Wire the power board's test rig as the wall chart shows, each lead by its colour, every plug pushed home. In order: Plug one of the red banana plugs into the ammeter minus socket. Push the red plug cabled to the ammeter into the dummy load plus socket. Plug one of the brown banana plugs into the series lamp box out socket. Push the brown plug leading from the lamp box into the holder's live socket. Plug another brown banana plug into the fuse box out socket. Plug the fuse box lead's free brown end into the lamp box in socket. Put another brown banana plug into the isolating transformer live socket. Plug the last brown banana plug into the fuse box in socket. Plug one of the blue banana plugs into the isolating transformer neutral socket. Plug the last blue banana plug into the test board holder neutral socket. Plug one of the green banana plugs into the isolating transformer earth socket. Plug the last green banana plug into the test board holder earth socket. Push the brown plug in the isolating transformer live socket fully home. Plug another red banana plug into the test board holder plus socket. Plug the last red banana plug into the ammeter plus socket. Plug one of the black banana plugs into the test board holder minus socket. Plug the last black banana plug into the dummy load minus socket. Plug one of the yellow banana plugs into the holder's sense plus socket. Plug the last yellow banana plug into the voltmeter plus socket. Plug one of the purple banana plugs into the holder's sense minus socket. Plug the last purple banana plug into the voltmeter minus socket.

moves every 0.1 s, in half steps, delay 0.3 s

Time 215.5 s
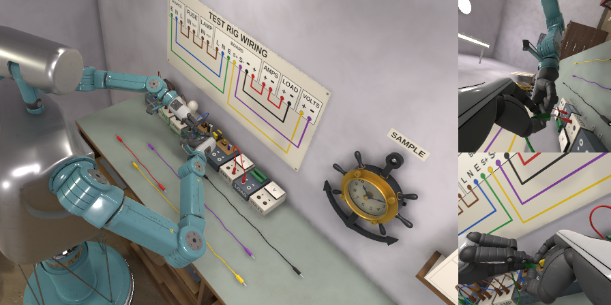C547 R501740494458531585590500544006t518532606i519560608m507545564e498725370 L500734495568572485462552576000t515466624i516445625m507456565e390716531

Rm500499504
hold
Rt499500500
Rm500500501
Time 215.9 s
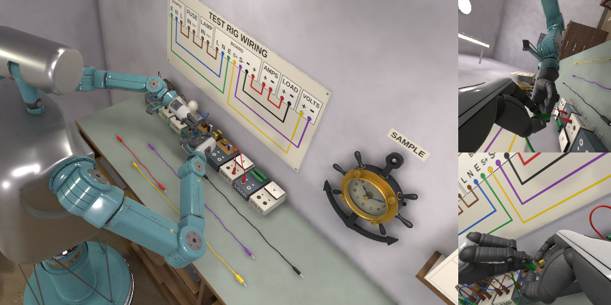C547 R501740494458531585590500544013t518527607i517567608m507544572e498725370 L500734495568572485462552576001t515466624i516445625m507455563e390716531

hold
R500500498
R503498495
R508496485
R514494477498500500500 L497504503503500503500
R524502463494504499500 L496510509509498504500
R533512450491510496500 L495518513517496508500
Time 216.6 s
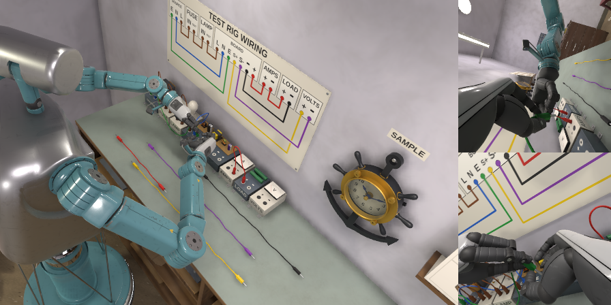C547 R501740494458531585590500544013t517527607i517567608m507543574e498725370 L500734495568572485462552576001t515466624i516445625m507455563e390716531

R542528445483516494500 L491528518524494512500
R547540444479518493500 L488534524529494515500
R542540453479516493500e501482471 L487538528531494516500
R532532463483514494500e500486482 L489538526531494516500
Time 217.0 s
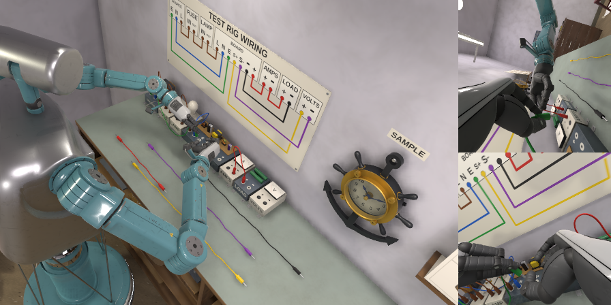C547 R506740486461535585591500541013t517527607i517567608m507543574e499722363 L499737497565575490459546579001t515466624i516445625m507455563e390713532

R520518478491508496500e500492490 L489538526531494516500
R509510490497504497500 L491536527529494515500
L499534529524494512500
L509530529518496509500e520486493
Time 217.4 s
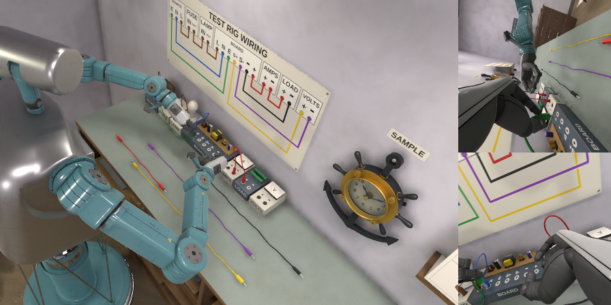C547 R515748476474548583595500530013t517527607i517567608m507543574e499718357 L497745503557582511452523585001t515466624i516445625m507455563e390706535

L520526530511498507500
L526522529505498503500
L529520526
L527516523
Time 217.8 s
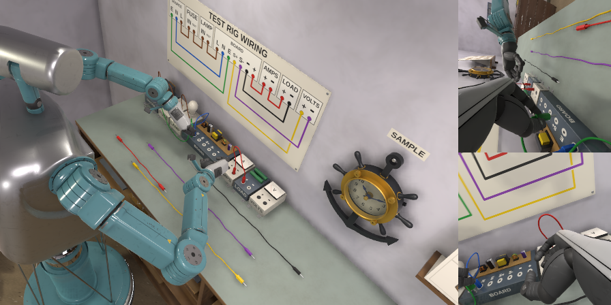C547 R517750475476550583596500528013t517527607i517567608m507543574e498718356 L496752509549583528447503585001t515466624i516445625m507455563e393702535

L520512517
L514506512
L507502506
L501502502t502487496i502512496
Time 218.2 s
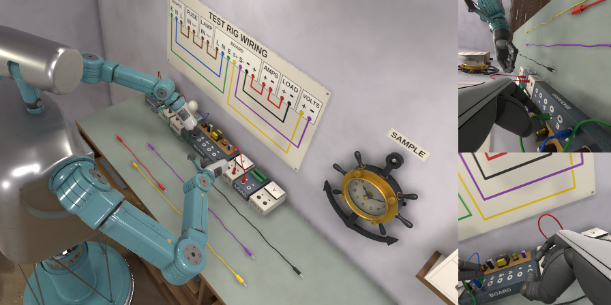C547 R517750475476550583596500528013t517527607i517567608m507543574e498718356 L502756515547583530447500585001t515466624i516445625m507455563e398704531

hold
hold
L500504500498500500500
L500510500
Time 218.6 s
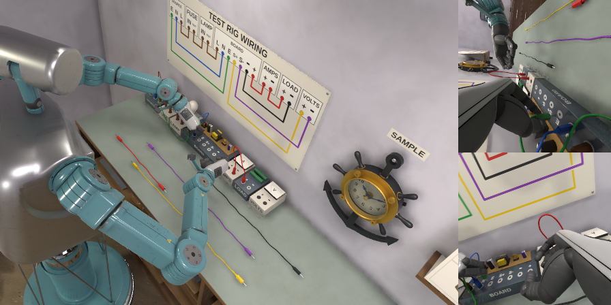C547 R517750475476550583596500528013t517527607i517567608m507543574e498718356 L504757517547583530447500585001t515466624i516445625m507455563e400705530

L500512500499500498500
L500512500499500498500
L500510500
L500510500
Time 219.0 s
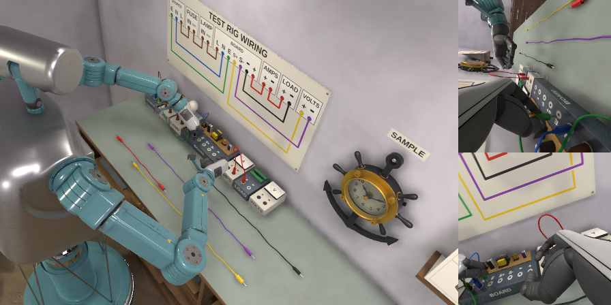C547 R517750475476550583596500528013t517527607i517567608m507543574e498718356 L503758517547583529447501585001t515466624i516445626m507455563e400706529

L500508500
L500508500
hold
hold
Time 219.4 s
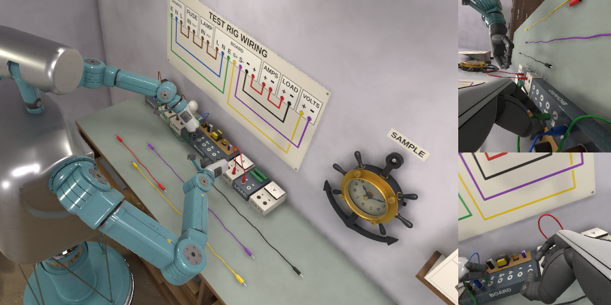C547 R517750475476550583596500528013t517527607i517567608m507543574e498718356 L504760517548583529447502585001t515466624i516445626m507455563e400707529

hold
L498504501498500500500t503481493i503518492
L498504501499500498500t504478492i504521491
Lt504477491i504522490
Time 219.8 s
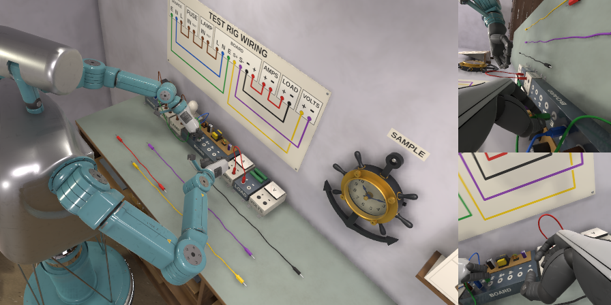C547 R517750475476550583596500528013t517527607i517567608m507543574e498718356 L504761517549583529447502585001t515466624i516445626m507455563e400708529

hold
L500510502
L497514503
L495520503
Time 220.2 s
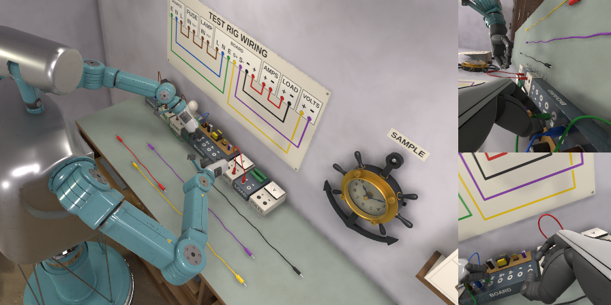C547 R516750475476550583596500528013t517527607i517567608m507543574e498718356 L503761517550582528447504584000t515465624i517445626m507455563e399708529

L493526504
L494528507
L492528506
L492530506
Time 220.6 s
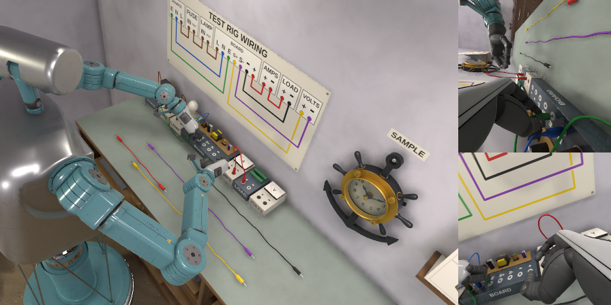C547 R516750475476550583596500528013t517527607i517567608m507543574e498718356 L503763517550582528447504585000t515464624i517445626m507455563e399709529

L494530507t506479492
L495528505t505480492i503524489
L495528505
hold
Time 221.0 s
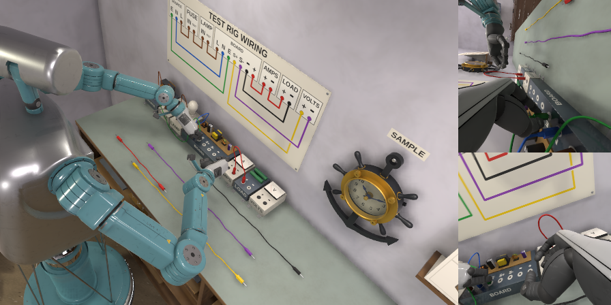C547 R516750474476550583596500528013t517527607i517567608m507543574e498718356 L503764517551581528447505585000t512463623i517444626m507455563e398711528

hold
hold
L496514507t507480492i503525488
L496506507i503526488
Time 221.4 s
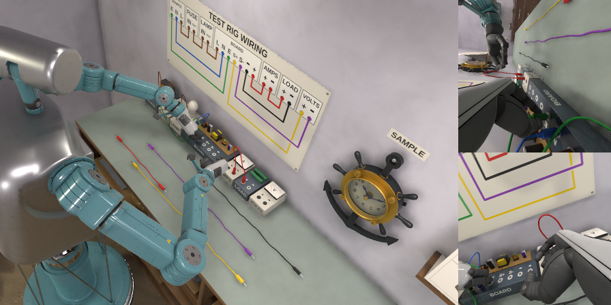C547 R516750475476550583596500528013t517527607i517567608m507543574e498718356 L503764517551581528447505585000t510463623i517444626m507455563e398711528

L496510509
L493516511t507479492
L493522511
L493524511
L491524512
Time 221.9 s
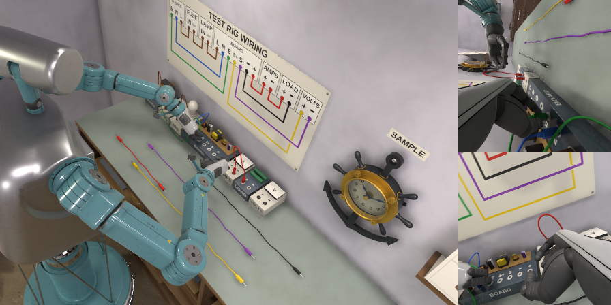C547 R517750475476550583596500528013t517527607i517567608m507543574e498718356 L503764517550582528447504585000t511463623i518444626m507455563e398711528

L490524514
L495524513
hold
L498526510
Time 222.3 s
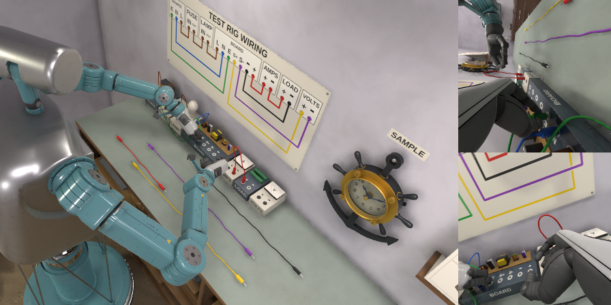C547 R516750474476550583596500528013t517527607i517567608m507543574e498718356 L503764517551581527447505585000t510462623i517443626m507455563e398711528

hold
L494526507
hold
L492526506
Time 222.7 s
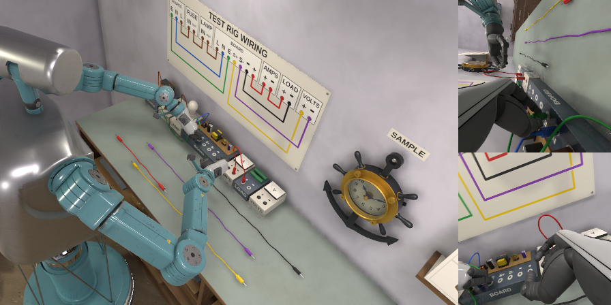C547 R516750474476550583596500528013t517527607i517567608m507543574e498718356 L503765517551582527447505585000t510462623i517443626m507455563e398711528

L490526508e500500502
L489526510
L491524512
L493522513
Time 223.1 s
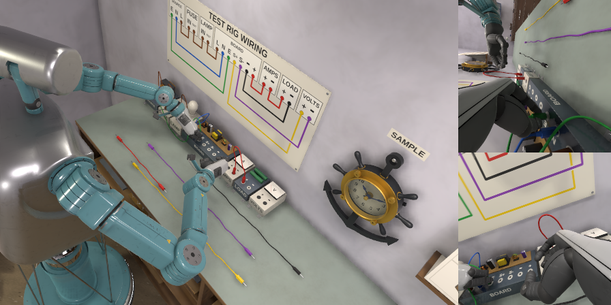C547 R516750475476550583596500528013t517527607i517567608m507543574e498718356 L503765517551581527447505585000t509462622i517443626m507455563e398712528

hold
hold
L495522511
hold
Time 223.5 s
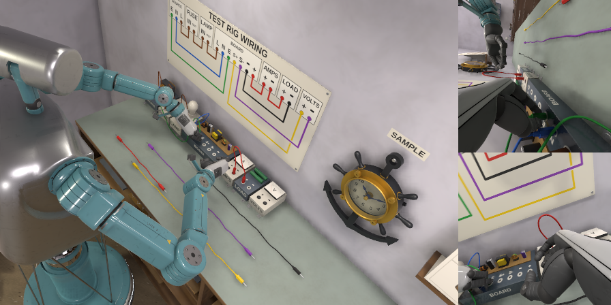C547 R516750474476550583596500528013t517527607i517567608m507543574e498718356 L503765517551582527447505585000t509461622i517442626m507455563e398711528

hold
L496514507
L499508506
L501500504
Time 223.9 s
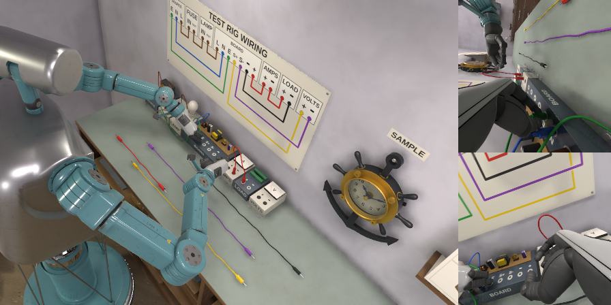C547 R516750474476550583596500528013t517527607i517567608m507543574e498718356 L503765517551582527447505585000t509461622i517442626m507455563e398711528

L501494502
hold
hold
hold
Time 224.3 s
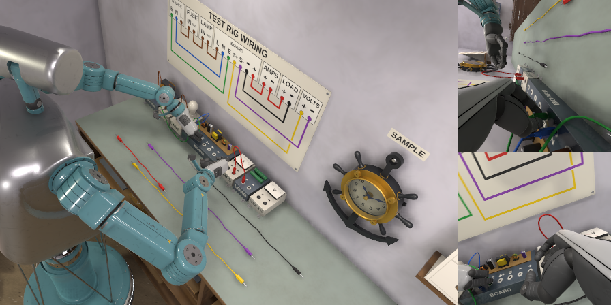C547 R516750475476550583596500528013t517527607i517567608m507543574e498718356 L503765517550582527447504585000t511462623i518443626m507455563e399710528

Lt503489496i501514495
Lt499500500i500501500
L500500502t500501500i500499500
Lt500501500i500499500
Lt500502500i500499500
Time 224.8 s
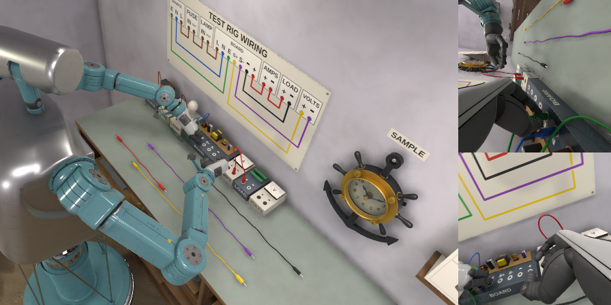C547 R517750475476550583596500528013t517527607i517567608m507543574e499718356 L503765517549582528447504585000t511463623i518443627m507455563e399710528

Lt500503500i500498499
L496494499t502511500i499491498m500501504
L490486498t503513501m500501507
L481472493t504514501i498494499m500501508
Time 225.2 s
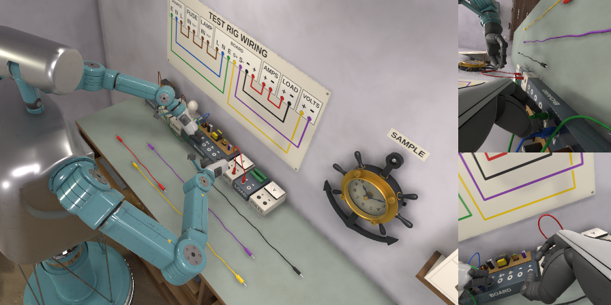C547 R517750475476550583596500528013t517527607i517567608m507543574e498718356 L503765517549582528447503584001t511464623i518440627m507455563e399710528

L471462491t503512501i498499500m500500506
L457458491t503510501m500500504
L442456494500498502500t501502501
L427456503500496502500t500494500i500501500m500500502e434464543
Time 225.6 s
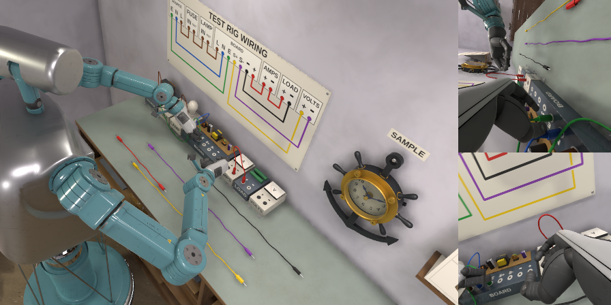C547 R517750475476550583596500528013t517527607i517567608m507543574e498718356 L500760516550582528446503584015t515475624i516432625m507457570e397708530

L419460513500496502500t499492500
L416468531500494502500
L416478547500494502500t499497500
L419488562500494500500
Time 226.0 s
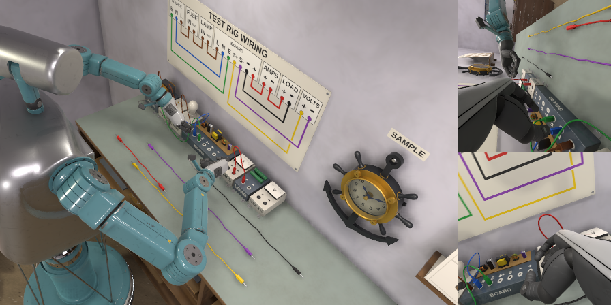C547 R517750475476550583596500528013t517527607i517567608m507543574e498718356 L487751516548582530445503583017t516477624i515433625m507457574e386702539

L422496574500494502500
L425500580501494502500
L427500581501494502500e423484504
L429500581501494502500e430484499
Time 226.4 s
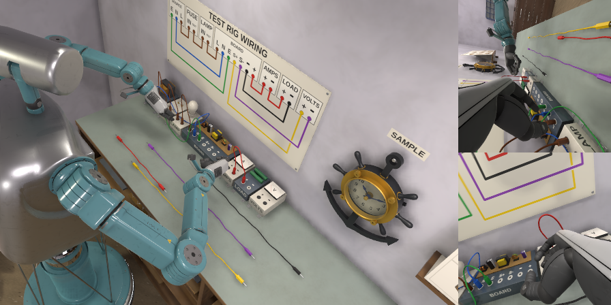C547 R517750475476550583596500528013t517527607i517567608m507543574e499718356 L470747527547582532441502581013t515473624i515433625m507457574e367698545

L437502581500494502500e441490496
L454508579500494500500
L473514578502494500500
L491520572
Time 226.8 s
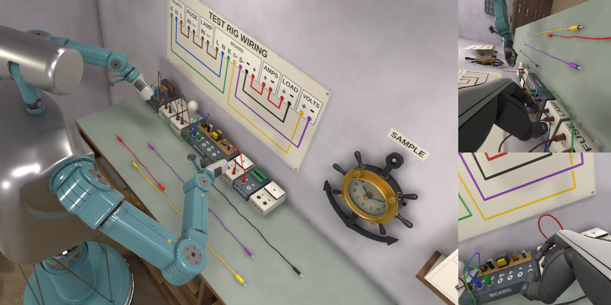C547 R517750475476550583596500528013t517527607i517567608m507543574e499718356 L454747545544583535437501578013t515473624i515433625m507457574e351695546

L503522565500498502500
L507518549500498502500
L504510534
L500506516
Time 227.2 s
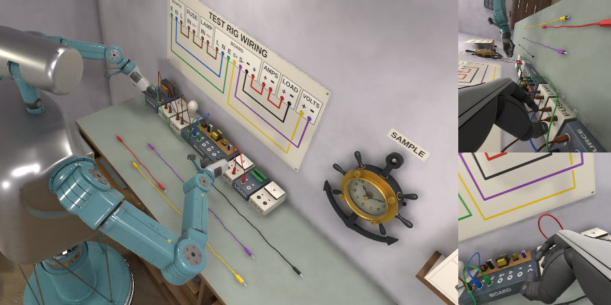C547 R517750475476550583596500528013t517527607i517567608m507543574e498718356 L449750560543583536435500576013t515473624i515433625m507457574e347696545

hold
hold
hold
L505504503500494500500
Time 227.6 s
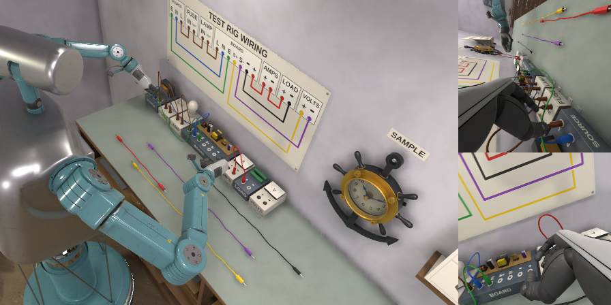C547 R516750475476550583596500528013t517527607i517567608m507543574e498718356 L450752567542583536434500576013t515473624i515433625m507457574e350698545

L512512509500488500500t501492498i501508498m500500499
L518520513500484500500t500498500i500501500m500499500
L519524513500480500500t500493499i500506499
L516526512500484500500t501484495i502515495m500500497
L514526510500488498500t500499500i500501500m499500500
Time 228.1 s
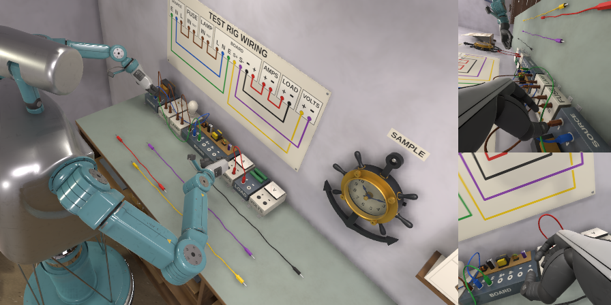C547 R516750475476550583596500528013t517527607i517567608m507543574e498718356 L451753568541583538431500573010t515471624i516435625m507457574e351699545

L510528509502492500500t500507502i499494502
L509526506502494500500t499512503i498489503m500500502
L507520506500494500500t499507502i499495502
L505516505t500502500i500498500
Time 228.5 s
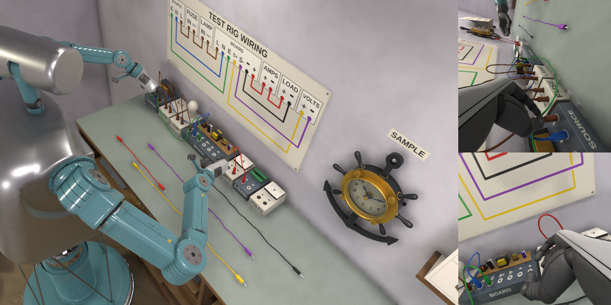C547 R517750475476550583596500528013t517527607i517567608m507543574e498718356 L454759570536583542423500564000t516461622i517445622m506456572e355701545

Le506498501
hold
hold
hold
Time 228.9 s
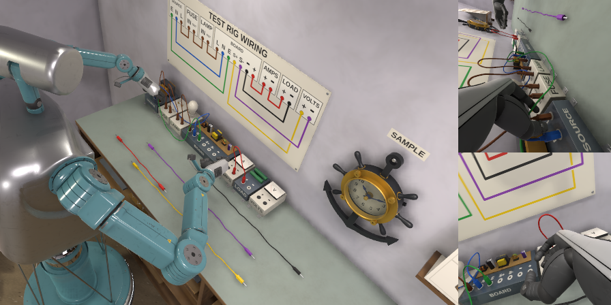C547 R517750475476550583596500528013t517527607i517567608m507543574e498718356 L456763572534583544421500561011t515472625i515435626m506456574e357703544

L500500500500492498500t500497500i500501500
L500500500499486498500t500495500i500503500
L500500500499490498500
L500500500t500496500i500503500
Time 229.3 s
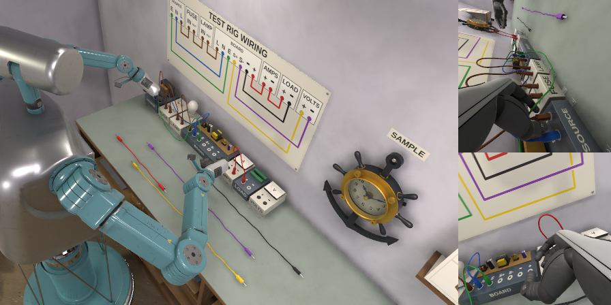C547 R516750475476550583596500528013t517527607i517567608m507543574e499718356 L456763572534583544421500561010t515471624i516436625m506456574e357702545

Lt500501500i500503500
Li500503500
Li500504500
Li500504500
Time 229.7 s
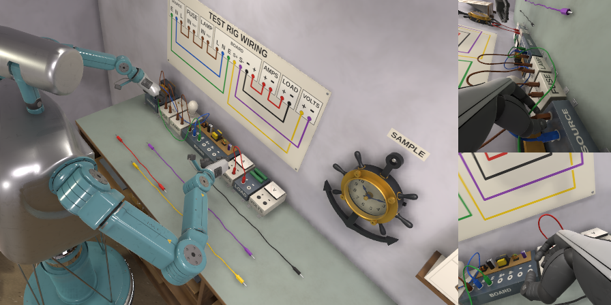C547 R517750475476550583596500528013t517527607i517567608m507543574e499718356 L456763572532583546417501556005t515467624i516438625m506456574e357701545

Li501504500
Li501504500
Lt500495499i500504499
Lt501487497i502511496m500500498
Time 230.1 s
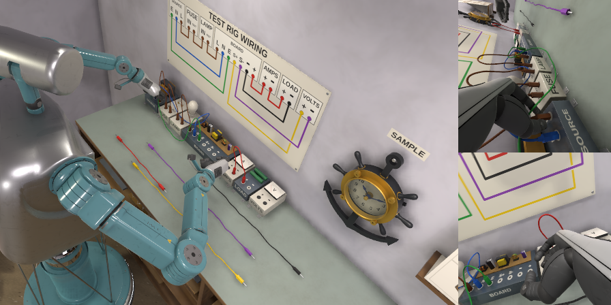C547 R517750475476550583596500528013t517527607i517567608m507543574e499718356 L456763572533583546417502556004t515468624i516442625m506456574e357701545

Lt502479493i504519492m500500497
L500502500t502476491i504523489m500500497
L498506500t502476491m500500497
L494510499500500502500i495520490m500500497
L496514501501498502500t506476490i500522489m500500497
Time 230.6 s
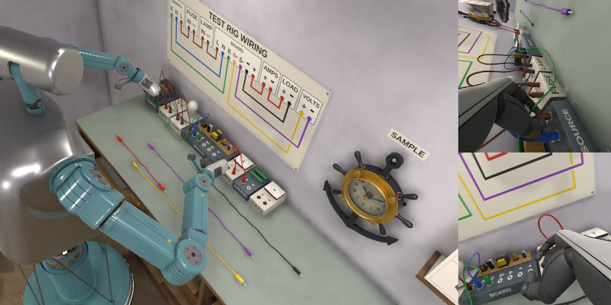C547 R517750475476550583596500528013t517527607i517567608m507543574e499718356 L456763572533583546417502556000t516466624i521445626m506456572e357701545

L497516503t507475490m500500497
L495518503501500502500
L493518504m500500497
hold
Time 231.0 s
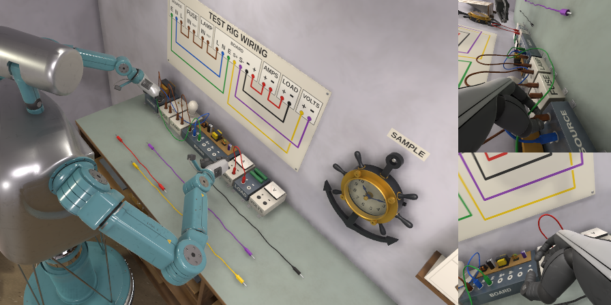C547 R516750475476550583596500528013t517527607i517567608m507543574e499718356 L456764571532583546417501556000t510466624i517446625m507456569e357702545

Lm500500497
L497514505
L499516506
L499516504m500499499
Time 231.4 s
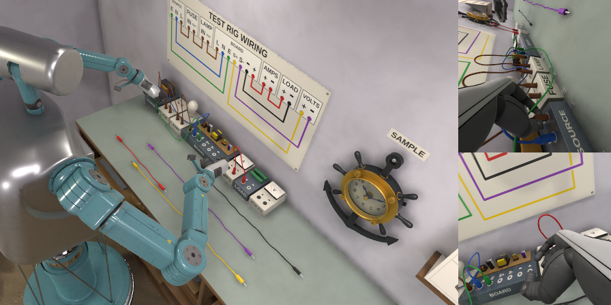C547 R517750474476550583596500528013t517527607i517567608m507543574e499718356 L455765571532582547417501556000t510465624i517446625m507456565e356702545

hold
L498516501
L496516501
hold
L493516502
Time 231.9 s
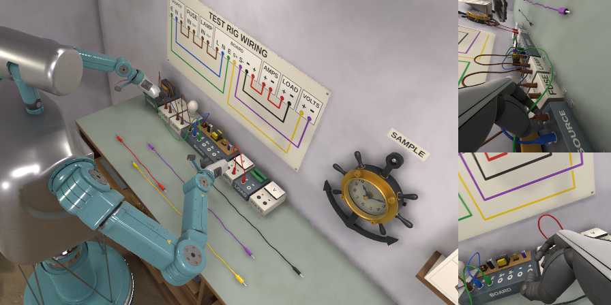C547 R516750475476550583596500528013t517527607i517567608m507543574e499718356 L456765571532582547417501556000t510465624i517446625m507455563e357702545

L493518502
L493518504
hold
L495518505
hold
L495518503
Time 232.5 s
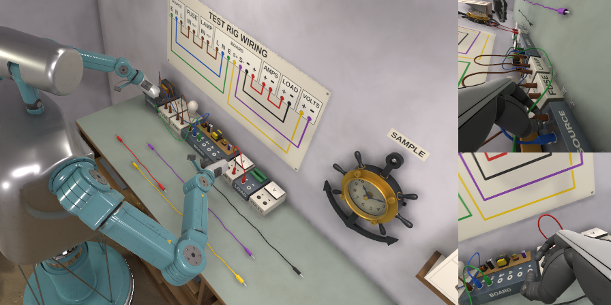C547 R516750474476550583596500528013t517527607i517567608m507543574e499718356 L455765571533582547417501556000t509465624i517446625m507455563e356702545

hold
hold
L499506504
L501494502
L501494502
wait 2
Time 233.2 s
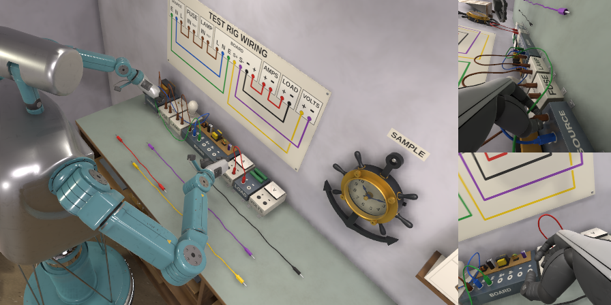C547 R516750475476550583596500528013t517527607i517567608m507543574e499718356 L455765571532582547417501556000t510465624i517446625m507455563e356702545

hold
R494502499496498499500t500502500i500498500
R487504495493496496500t501504499i501496499m500500499 L500498502t506483494i502514494m500500502
R475504492486494490500t500501500i500498500m499500500 L500500502t504498499i499498499m500500504
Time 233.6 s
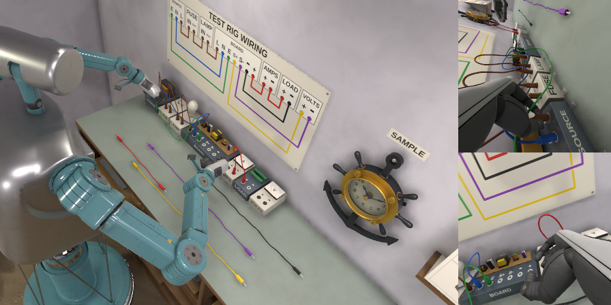C547 R517750475476550583596500528013t517527607i517567608m507543574e499718356 L456764571531583546417500556000t511465624i517446625m507455563e357702545

R466508489480494489500t500504498i500496498m500500499 Lt504508500i498487500m500503508
R460508488479492487500t500499500i500501500m500500501 Lt504510500i498486500m500501508
R458510486479490487500 Lt502510501i498487501
R458508486477490486500m500500501 L499496494t500504501i499495501m500499503
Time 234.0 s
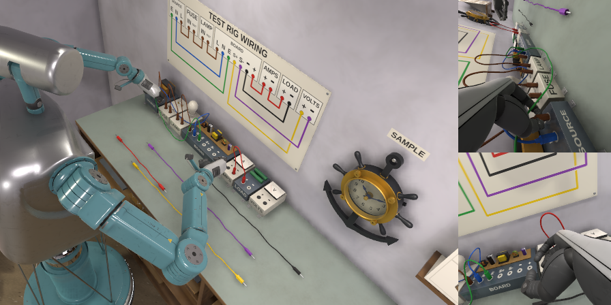C547 R514751474475555580595498531009t517530606i518564607m506543574e499717356 L456764571531583546417500556001t512466624i517445625m507455565e357702545

R460508488477490486500 L496488491m500500502
R457508490477490486500 L489476485t500499500i500501500
R458510488477490486500e508492516 L484466480
R458510488477490486500 L481460475
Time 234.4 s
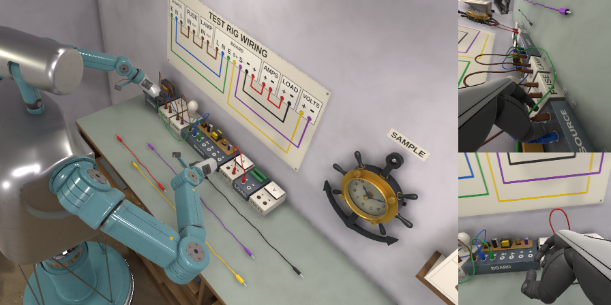C547 R505753470477570568593494537010t517529606i518565607m506543574e501715356 L456764571531583547417500556017t515476625i515430626m507456573e357701545

R458510488477490486500 L477460470
R458512488477490486500 L469466457e459472500
R460516488477490486500 L464470444
R463518491477490486500 L465472425500502500500
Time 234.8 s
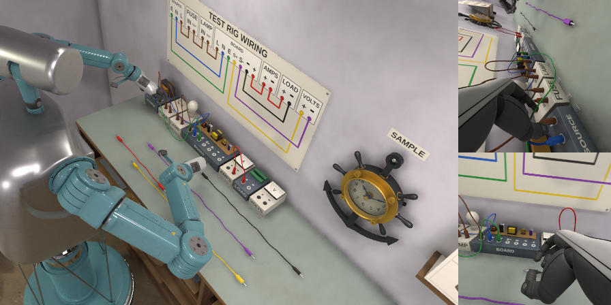C547 R496755467481582554589492545010t517529606i518565607m506543574e502714359 L453757567532583547417500556016t515475625i515431626m507457574e352697545

R463522491477490486500 L470474410500504502500
R465522491477490484500 L477474402498504501500
R465522491477490484500 L480476396498506500500
R465524491477490486500 L480484396500512500500
